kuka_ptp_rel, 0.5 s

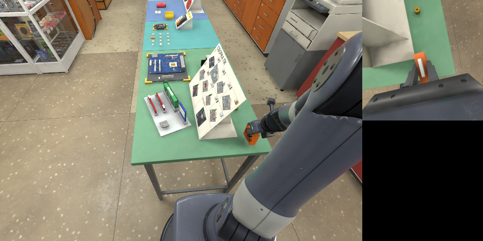R joints 33 23 114 33 28 -70, 420 -164 98, 40 5 -92, 16 -99 2, 24. Torso joints 510. Base. Head 0 52. Camera 16 153 688, 62 0 -79, 0 -100 0

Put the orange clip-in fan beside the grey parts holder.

PTP_REL {A1 -13.09, A2 -5.76, A3 5.92, A4 -7.08, A5 4.33, A6 0.27}
GRIP(0.8)
